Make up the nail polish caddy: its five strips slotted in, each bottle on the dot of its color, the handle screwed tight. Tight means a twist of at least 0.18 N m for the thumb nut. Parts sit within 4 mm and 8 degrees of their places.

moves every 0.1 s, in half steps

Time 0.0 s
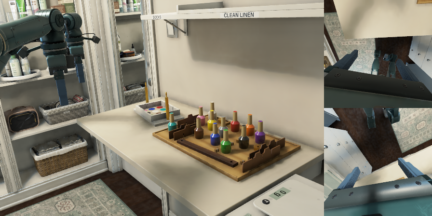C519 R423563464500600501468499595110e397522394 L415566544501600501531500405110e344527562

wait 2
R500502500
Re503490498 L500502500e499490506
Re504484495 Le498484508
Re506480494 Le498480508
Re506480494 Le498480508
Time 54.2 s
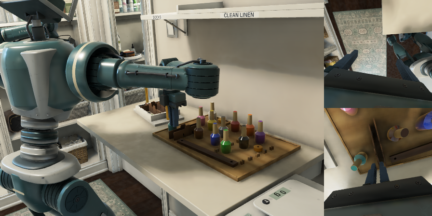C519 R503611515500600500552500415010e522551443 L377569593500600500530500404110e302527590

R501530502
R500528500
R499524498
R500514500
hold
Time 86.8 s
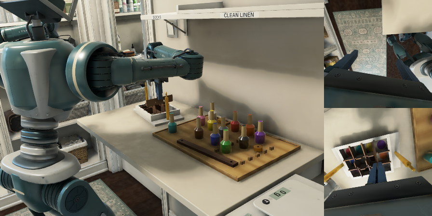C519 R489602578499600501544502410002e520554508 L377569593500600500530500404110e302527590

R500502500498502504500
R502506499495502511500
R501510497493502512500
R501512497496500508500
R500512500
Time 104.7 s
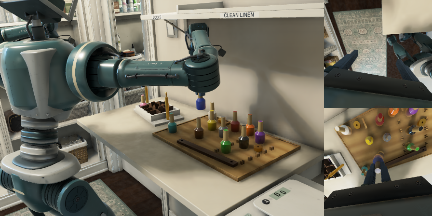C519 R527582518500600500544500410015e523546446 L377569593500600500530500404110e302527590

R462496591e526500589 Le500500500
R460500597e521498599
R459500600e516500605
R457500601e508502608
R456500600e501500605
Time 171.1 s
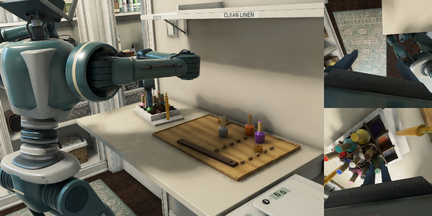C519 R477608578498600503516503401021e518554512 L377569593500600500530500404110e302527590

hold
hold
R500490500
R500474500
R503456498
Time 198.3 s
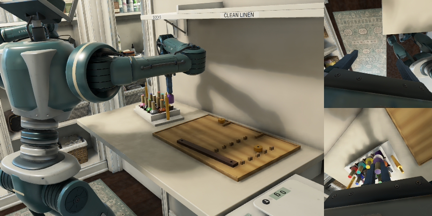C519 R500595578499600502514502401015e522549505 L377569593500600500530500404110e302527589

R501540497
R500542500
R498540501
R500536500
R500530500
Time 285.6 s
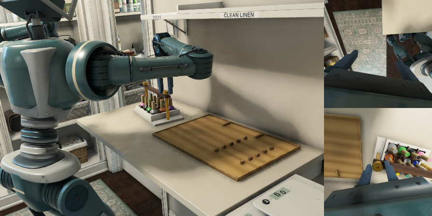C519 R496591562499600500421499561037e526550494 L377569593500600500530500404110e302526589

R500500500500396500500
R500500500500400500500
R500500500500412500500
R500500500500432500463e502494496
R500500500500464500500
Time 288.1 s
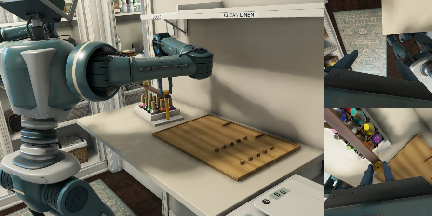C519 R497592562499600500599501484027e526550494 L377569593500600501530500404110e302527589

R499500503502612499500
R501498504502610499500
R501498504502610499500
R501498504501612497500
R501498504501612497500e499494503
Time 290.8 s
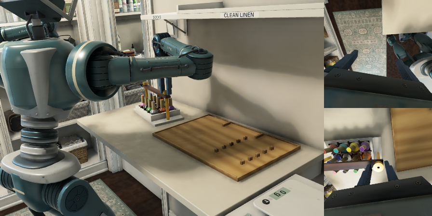C519 R496592562499600500565501424037e526550494 L377569593500600500530500404110e302526589

R500500500500388500500
R500500500500390500500
R500500500500388500500
R500500500501388502500
R500500500501390502500
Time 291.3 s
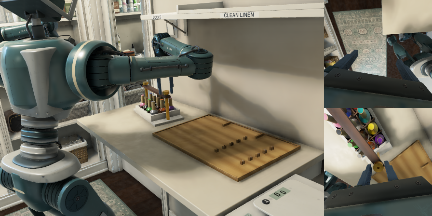C519 R496592562499600501599501516037e526550493 L377569593500600500530500404110e302526589

R500500500500390500500
R500500500500388500500
R500500500500388500500e499492503
R500500500500390500500
R500500500500390500500
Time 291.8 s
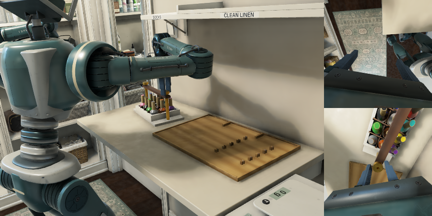C519 R496592562499600501538500593037e526549493 L377570593500600500530500405110e302527589

R500500500500388500500
R500500500500390500500
R500500500500390500500
R500500500500388500500
R500500500500388500500
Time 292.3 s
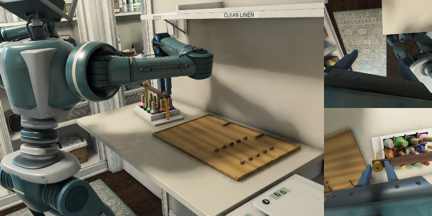C519 R496592562499600501440499580037e526550493 L377569593500600500530500404110e302526589

R500500500500390500500
R500500500500390500500
R500500500500392500500
R500500500500406500500e500494500
R500500500500428500463
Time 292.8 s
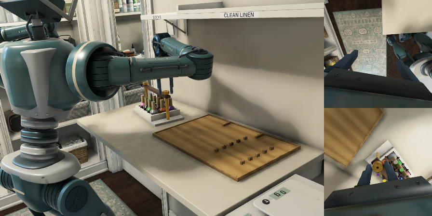C519 R496592562499600501400499496037e526550493 L377569593500600500530500404110e302526589

R500500500500462500500
R500500500499494498500
R500500500500528500500
R500500500500556500500
R500500500500582500500
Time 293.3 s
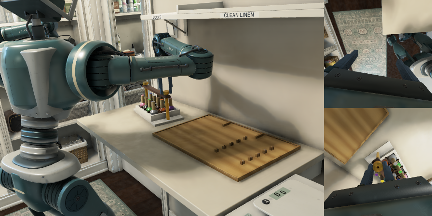C519 R497592562499600501400499494027e526550493 L377569593500600500530500404110e302526589

R500500500500600500500
R498500501500610500500
R498500501500612500500
R498500501500610500500e499494503
R498500501500610500500
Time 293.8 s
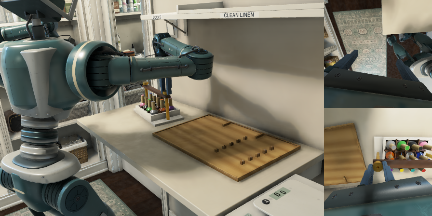C519 R497592562499600501444499583027e526550493 L377569593500600500530500404110e302526589

R498500501500610500500
R498500501500610500500
R498500501500610500500
R497498502500610500500
R497498502500610500500
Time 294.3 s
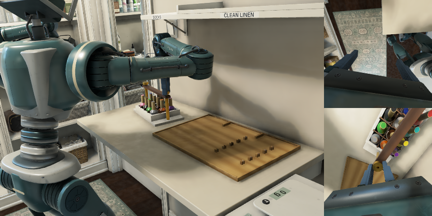C519 R497592562499600501541500591027e526550493 L377569593500600501530500404110e302526589

R497498502500610500500
R498498504500610500500e499494503
R498498504500612500500
R498498504500612500500
R498498504500612500500
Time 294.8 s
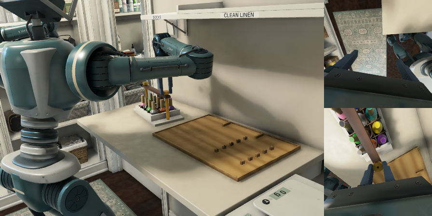C519 R497592562499600500599501513027e526550493 L377569593500600501530500404110e302526589

R498498504502610499500
R499498503502610499500
R499498503502610499500
R501498504502610499500e499494503
R501498504502612499500
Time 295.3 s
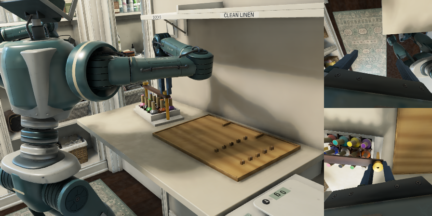C519 R496592562499600500564501423027e526550493 L377569593500600500530500405110e302527589

R499498503502612499500
R499498503499610498500
R499498503500610500500
R501498502500610500500
R501498502500608500500
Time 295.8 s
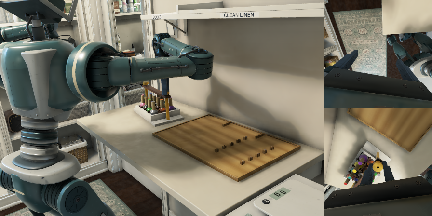C519 R496592562499600501467500405027e526550493 L377569593500600500530500405110e302527589

R501498502500592500500e500492500
R501498502499572498510
R501498502499542498500
R500498500500518500500
hold
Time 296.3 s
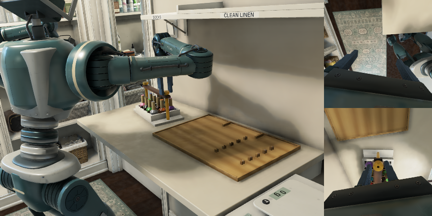C519 R496591562499600501423500436037e526549493 L377569593500600500530500405110e302526589

hold
hold
hold
hold
R500502500500472500500
R500500500500442500500
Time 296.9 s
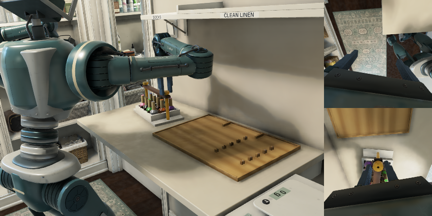C519 R497592562499600501432500426037e526549493 L377569593500600500530500405110e302526589

R500500500500416500500
R500500500500400500500
R500500500500392500500
R500500500500390500500
R500500500500388500500
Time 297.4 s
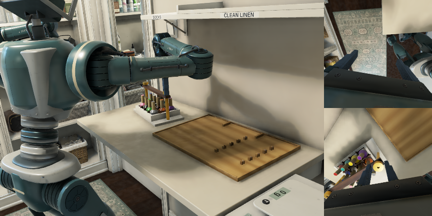C519 R497592562499600501509501400037e526550493 L377569593500600500530500404110e302526589

R500500500500390500500
R500500500500390500500
R500500500500388500500
R500500500500388500500e500496500
R500500500500390500500
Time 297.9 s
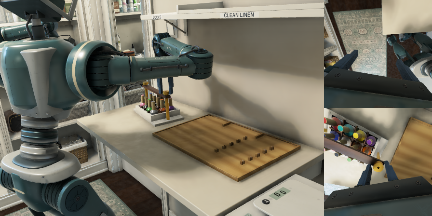C519 R496592562499600500594501466037e526550494 L377569593500600500530500404110e302526589

R500500500500390500500
R500500500500390500500
R500500500500390500500
R500500500500390500500
R500500500498388501500
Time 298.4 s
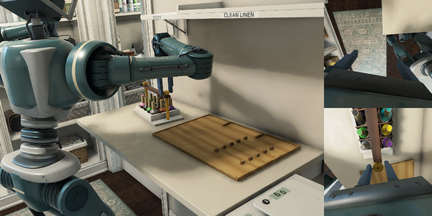C519 R496592562500600501579500562037e526550493 L377569593500600500530500404110e302526589

R500500500498390501500
R500500500501390502500
R500500500501388502500e500494500
R500500500500388500500
R500500500500390500500
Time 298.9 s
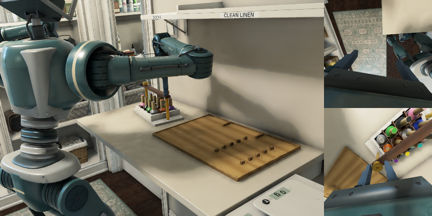C519 R496592562499600500488499599037e526550493 L377569593500600500530500404110e302526589

R500500500500390500500
R500500500500390500500
R500500500500390500500
R500500500500390500500
R500500500500388500500
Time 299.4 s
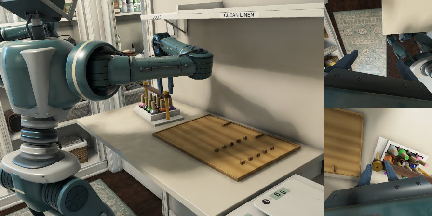C519 R496592562499600501409499542037e526550493 L377569593500600500530500404110e302526589

R500500500500392500500
R500500500500408500500
R500500500500428500463
R500500500500462500500
R500500500500494500500
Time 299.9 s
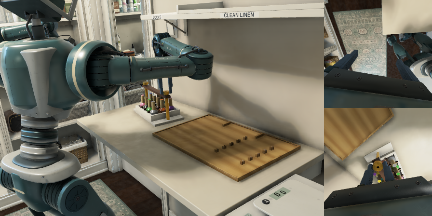C519 R496592562499600501402499481027e526550493 L377569593500600500530500404110e302526589

R500500500500528500500
R500500500500556500500e499492503
R500500500500582500500
R500500500500600500500
R499500498500608500500
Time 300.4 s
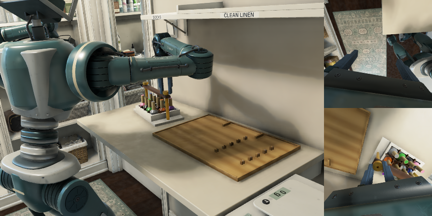C519 R497592562499600501411499546026e526550493 L377569593500600500530500404110e302527589

R497500499500610500500
R497500499500610500500
R497500499500610500500
R497500499500610500500
R497500502500610500500e499494503
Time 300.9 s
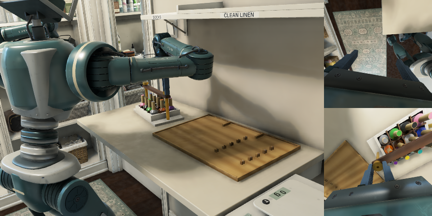C519 R497592562499600501493499600026e526550493 L377569593500600500530500404110e302527589

R497500502500610500500
R497500502500610500500
R497500502500610500500
R497500502500610500500
R498500504500610500500
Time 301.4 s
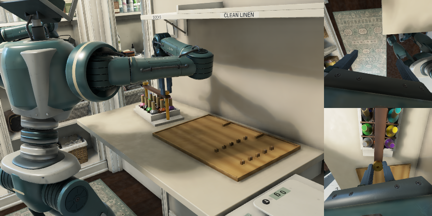C519 R497592562499600500581500559026e526550493 L377569593500600501530500404110e302527589

R498500504500610500500
R498500504500610500500
R498500504500610500500e499494503
R499500506502610499500
R499500506502610499500
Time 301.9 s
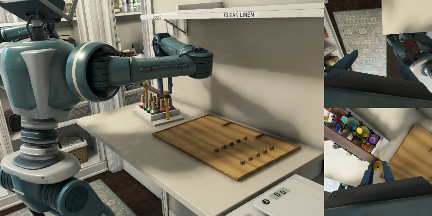C519 R496592562499600500593501463026e526549493 L377569593500600501530500404110e302527589

R501498504502610499500
R501498504502610499500
R501498504502612499500
R501498504501612497500
R502498503501612497500
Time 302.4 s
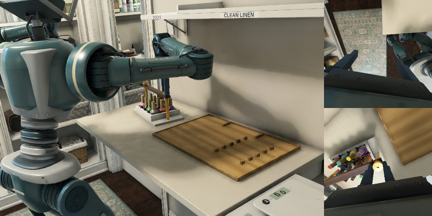C519 R496592562499600501517501401026e526550493 L377569593500600501530500405110e302527589

R502498503501610497500e499494503
R502498503499610498500
R501498502500606500500
R501498502500592500500
R501498502500572500511
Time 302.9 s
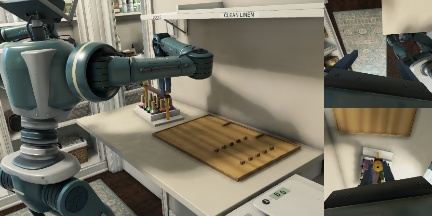C519 R496592562499600501432500427026e526550493 L377569593500600500530500405110e302527589

R501498502500544500500
hold
hold
R499500498500500500500
hold
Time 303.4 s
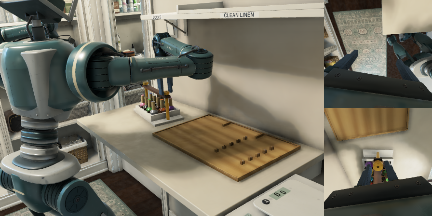C519 R496591562499600501423500436037e526550493 L377569593500600500530500404110e302527589

hold
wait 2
R500500500500474500500
R500500500500444500500
R500500500500418500500
R500500500500402500500
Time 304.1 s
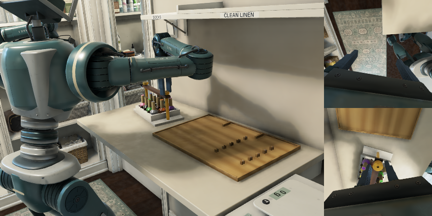C519 R496591562499600501451500413037e526550493 L377569593500600500530500404110e302527589

R501500502500396500500e500496500
R501500502500394500500
R500500500500392500500
R499502498500392500500
R500500500500392500500
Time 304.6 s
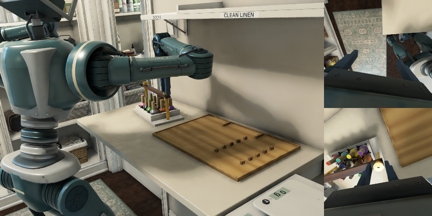C519 R496592562499600500544501410037e526550494 L377569593500600500530500405110e302526589

R500500500500392500500
R500500500500392500500
R500500500500392500500
R500500500500392500500e502492496
R500500500501394502500
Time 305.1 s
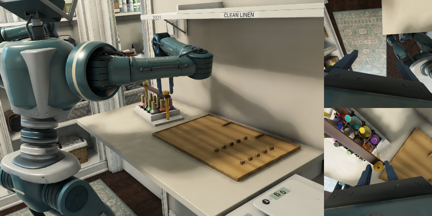C519 R496592562499600500598501479037e526550494 L377569593500600500530500405110e302527589

R502500499501394502500
R500500500500392500500
R500500500500392500500
R498500501500394500500
R500500500500394500500
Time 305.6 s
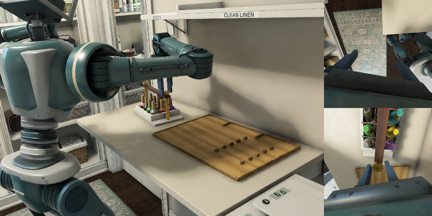C519 R496592562499600501565500576037e526550493 L377569593500600500530500404110e302527589

R500500500500392500500
R500500500500392500500
R500500500500392500500
R500500500500392500500e500494500
R500500500500392500500
